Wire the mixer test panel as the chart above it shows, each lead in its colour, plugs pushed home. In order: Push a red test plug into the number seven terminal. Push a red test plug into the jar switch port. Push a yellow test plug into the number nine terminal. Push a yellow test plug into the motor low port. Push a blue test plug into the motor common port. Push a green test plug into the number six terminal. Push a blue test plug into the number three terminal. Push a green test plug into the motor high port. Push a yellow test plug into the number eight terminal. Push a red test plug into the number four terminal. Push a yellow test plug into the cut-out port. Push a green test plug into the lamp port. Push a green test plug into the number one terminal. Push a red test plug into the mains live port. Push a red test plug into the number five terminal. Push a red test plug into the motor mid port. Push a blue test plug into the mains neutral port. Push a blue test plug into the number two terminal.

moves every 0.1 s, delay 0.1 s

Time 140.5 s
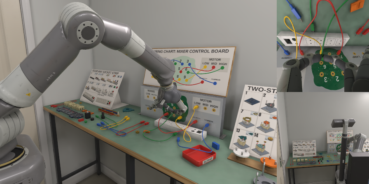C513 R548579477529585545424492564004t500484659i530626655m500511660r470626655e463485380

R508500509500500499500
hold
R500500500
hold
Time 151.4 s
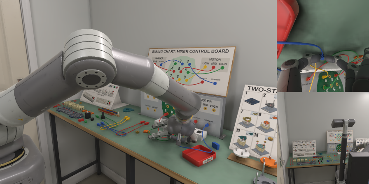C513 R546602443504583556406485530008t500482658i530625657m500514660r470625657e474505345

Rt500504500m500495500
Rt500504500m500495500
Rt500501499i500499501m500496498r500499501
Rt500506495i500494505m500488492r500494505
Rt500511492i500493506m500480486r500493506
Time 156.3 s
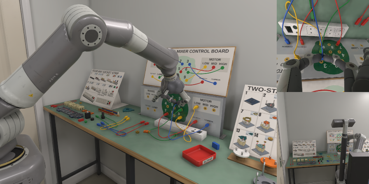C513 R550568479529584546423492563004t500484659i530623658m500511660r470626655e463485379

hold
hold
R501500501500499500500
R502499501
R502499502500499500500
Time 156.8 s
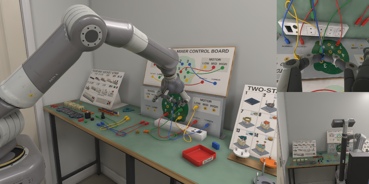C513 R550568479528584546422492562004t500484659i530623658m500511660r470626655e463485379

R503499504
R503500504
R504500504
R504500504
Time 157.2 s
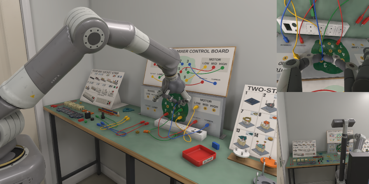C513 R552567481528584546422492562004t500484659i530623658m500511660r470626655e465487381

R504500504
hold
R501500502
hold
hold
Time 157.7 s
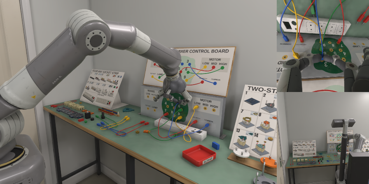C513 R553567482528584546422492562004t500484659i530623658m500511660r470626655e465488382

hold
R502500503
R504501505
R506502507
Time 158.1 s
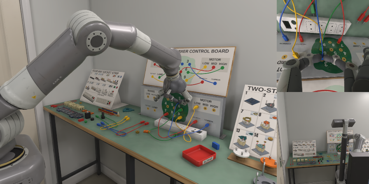C513 R553568483528584546422492562004t500484658i530623658m500512660r470626655e466488383

R507502509
R506502508
hold
Ri500502499
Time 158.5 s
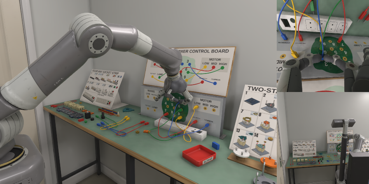C513 R554568484528584546422492562004t500484658i530623658m500512660r470626655e467490384

hold
Ri500502498
Rt500512493i500501499m500481489
R502501502t500505497i500500499m500492496
R500500499t500499500i500500501m500500501
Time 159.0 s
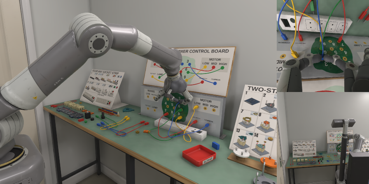C513 R554568484528584546422492562004t500484658i530625656m500512661r470626655e467489384

R499499499t500498500m500502500
R498498498t500496500m500504500
R497494496t500495500m500505500
R495490493m500506500r500499501
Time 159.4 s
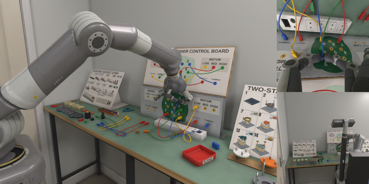C513 R553566483528584546422492562012t500480658i530625657m500516661r470626655e466488383

R490490487t500498500
R486492481m500502499
R484495476r500499501
R483499473
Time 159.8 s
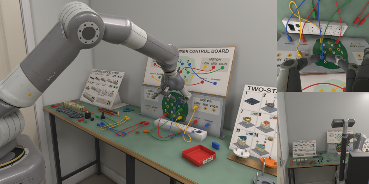C513 R548563475528584546422492562016t500479658i530625657m500519660r470625656e460481376

R484504470
R486507469
R487508468
R488510468500499501500
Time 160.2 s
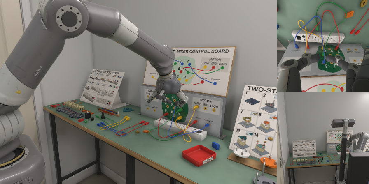C513 R541566459528584546422492562016t500479658i530625657m500519660r470625657e452476366

R489512470500497501500
R491513473500496501500e498504474
R493515477501494502500e505509473
R494517480502492503500
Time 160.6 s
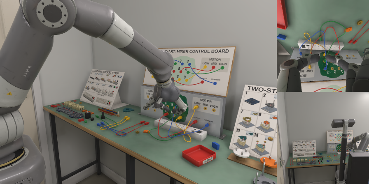C513 R537571449525584549418491557016t500479658i530625657m500519660r470625657e451477355

R497518486502490503500
R499519490502488503500
R500522493502490503500
R500526496501493502500
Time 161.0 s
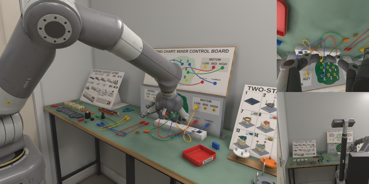C513 R536582444512583555410485542016t500479658i530625657m500519660r470625657e459486345

R500527498500495501500
R500526499500497501500
R500522498
R500517499
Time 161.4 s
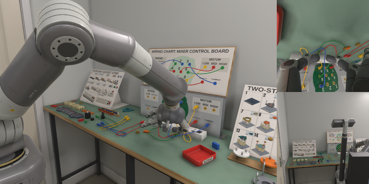C513 R536591443509583555409484538016t500479658i530625657m500519660r470625657e465493343

R499509500
R500503500500500500500
hold
R500500500
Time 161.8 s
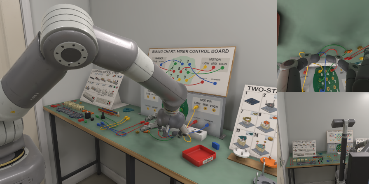C513 R536594443509583555409484538016t500479658i530625657m500519660r470625657e466494343

hold
R499506501
R499514502
R501517504
R503516506
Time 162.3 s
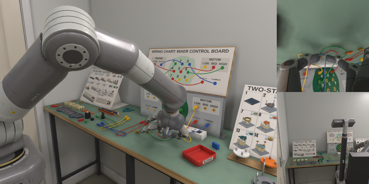C513 R536599444509583555409484538016t500479658i530625657m500519660r470625657e468496344

R506510511
R509505514500501500500
R510501516
R510500516
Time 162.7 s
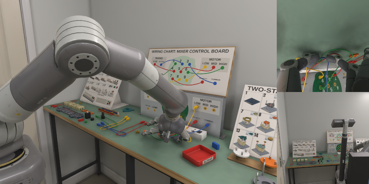C513 R539602449509583555409484538016t500479658i530625657m500519660r470625657e472500349

R510500516
R510501516
R508501513
R506501510
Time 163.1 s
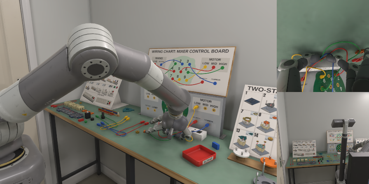C513 R544602456509583555409484539016t500479658i530625657m500519660r470625657e475502355

R503500506
R501500502
hold
hold
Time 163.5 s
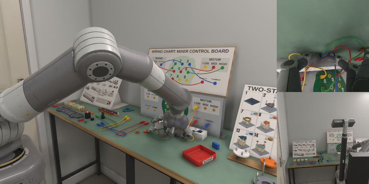C513 R544602458509583555409484539017t500479658i530625657m500519660r470625657e476503356

R495500492
R489499483
R486498477499501500500
R485498478497502501500
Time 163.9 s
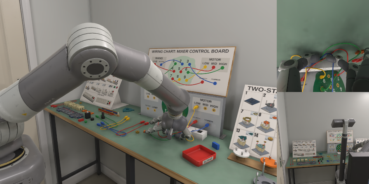C513 R541602451510583554409485539017t500479658i530625657m500519660r470625657e472499351

R485497482495506503500
R486496486492509504500
R489496492491512505500
R493496498491514505500
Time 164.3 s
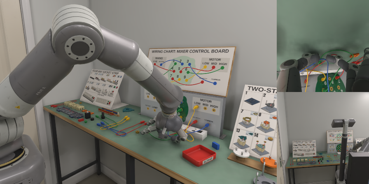C513 R534601445512590543418485555017t500479658i530625657m500519660r470625657e465489355

R495496500491514506500
R495495502491514506500
R496495502491514506500
R497496503492514506500
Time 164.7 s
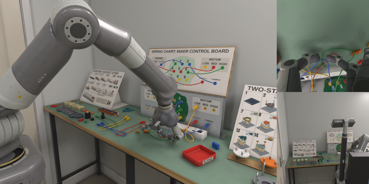C513 R533599445512595530432486572017t500479658i530625657m500519660r470625657e461482368

R497496503493514506500
R498496502494513506500
R498497502496508504500
hold
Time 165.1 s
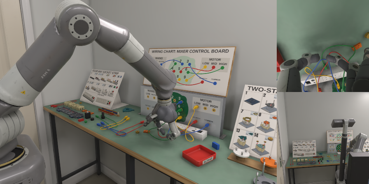C513 R531597446508598520447488584017t500479658i530625657m500519660r470625657e460482376

hold
hold
R502505500499504500500
R504510501499507500500
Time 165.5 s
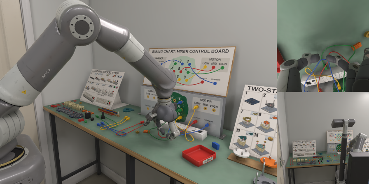C513 R532598446509598519449488585017t500479658i530625657m500519660r470625657e460482377

R505512502499507499500
R506511501499506499500
R504509501
R503507501500501500500
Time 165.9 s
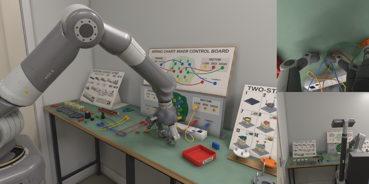C513 R534603446511598517456490589017t500479658i530625657m500519660r470625657e462484381

R502504501500501500500
hold
hold
hold
Rt500504501m500495500
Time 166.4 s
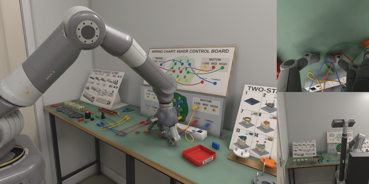C513 R535604446511598516457490590016t500480657i530625657m500519660r470625657e462484381

hold
Rm500495500
Rt500503501m500495500
Rt500503501m500495500
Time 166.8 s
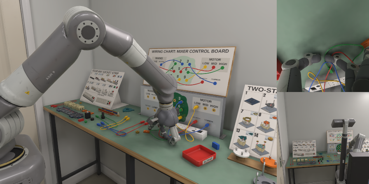C513 R535604446511598516457490590005t500484657i530625657m500513660r470625657e462484381

Rt500503501m500495500
Rt500503501m500495500
Rt500504500m500495500
Rt500504500m500495500
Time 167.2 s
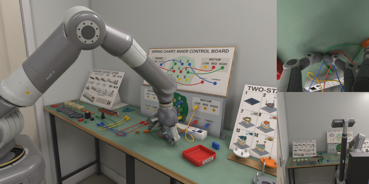C513 R535604447511598517457490590000t500487658i530625657m500509660r470625657e462484381

Rt500504500m500495500
Rt500504500m500500499
Rt500504500m500500499
Rt500505500
Rm500499500
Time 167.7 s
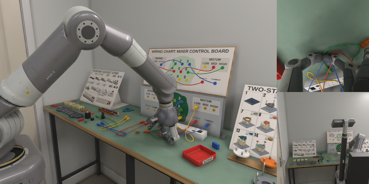C513 R535604446511598517457490590000t500490658i530625657m500510660r470625657e462484381

R498500499500500500500t500504500m500499500
R495497495500501500500t500500499m500498499
R492495489501502500500t500502498i500497502m500494497r500498502
R490494484501504500500t500504497i500493506m500490495r500494505
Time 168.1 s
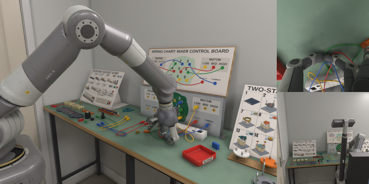C513 R533602444511598517459489590000t500491658i530624657m500511661r470625657e460482379

R488496480501505501500t500506496i500493506m500488493r500493506
R487498480502504501500i500492506r500492506
R486499480502503501500i500492506r500492506
R486500481501503501500i500492506r500492506
